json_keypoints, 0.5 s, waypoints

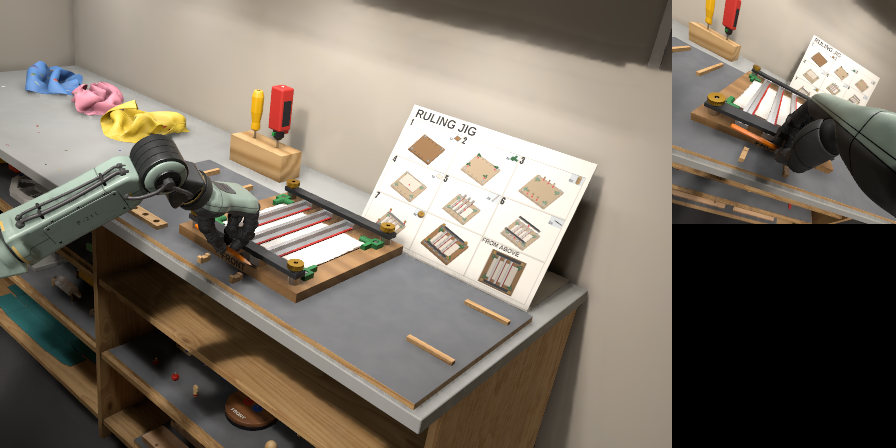R 548 -121 834, 22 13 -97, 97 -14 20, 1, tips 19 45 148, 31 65 149, 8 66 149, -13 51 67. Base. Camera -206 -937 1406, 72 55 -42, 65 -75 12
{"arm": {"points": [522.1, -137.3, 949.7, 537.6, -119.6, 831.6, 558.2, -122.7, 835.8], "thumb": [18.9, 45.4, 148.0], "index": [31.2, 65.0, 149.5], "middle": [7.6, 66.4, 149.0], "ring": [-13.4, 51.2, 67.4]}, "base": [0.0, 0.0, 0.000]}

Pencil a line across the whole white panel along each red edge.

{"arm": {"points": [517.4, -132.9, 920.1, 533.6, -117.7, 801.8, 553.1, -119.4, 805.9], "thumb": [22.8, 67.4, 140.1], "index": [28.3, 54.5, 144.9], "middle": [6.9, 55.4, 143.1], "ring": [-13.3, 51.0, 67.8]}, "base": [-0.3, 0.0, 0.000]}
